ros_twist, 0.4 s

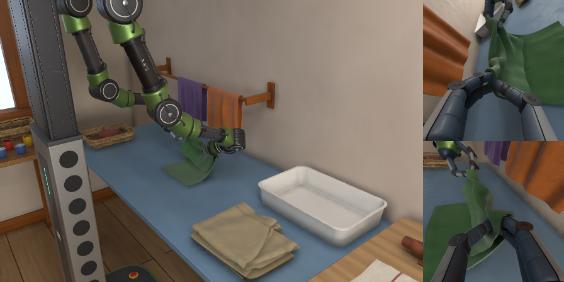R 516 -78 132, 40 80 -45, 92 -33 21, 0, tips 0 -6 145, 12 3 148, -12 4 147. L 518 120 137, 39 -81 -44, -72 3 -69, 0, tips 0 4 141, 12 -6 144, -12 -5 144. Base. Camera -406 -1345 811, 54 75 -38, 80 -60 -3

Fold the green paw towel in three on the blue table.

right_twist: {linear: {x: 0.013, y: -0.005, z: -0.015}, angular: {x: -0.16, y: -0.43, z: 0.45}}
right_gripper: {position: 0.000}
right_thumb: {thumb_x: 0.000, thumb_y: 0.000, thumb_z: 0.000}
right_index: {index_x: 0.000, index_y: 0.000, index_z: 0.000}
right_middle: {middle_x: 0.000, middle_y: 0.000, middle_z: 0.000}
left_twist: {linear: {x: 0.015, y: -0.002, z: -0.017}, angular: {x: 0.11, y: -0.30, z: -0.39}}
left_gripper: {position: 0.000}
left_thumb: {thumb_x: 0.000, thumb_y: 0.000, thumb_z: 0.000}
left_index: {index_x: 0.000, index_y: 0.000, index_z: 0.000}
left_middle: {middle_x: 0.000, middle_y: 0.000, middle_z: 0.000}
cmd_vel: {linear: {x: 0.000, y: 0.000}, angular: {z: 0.000}}
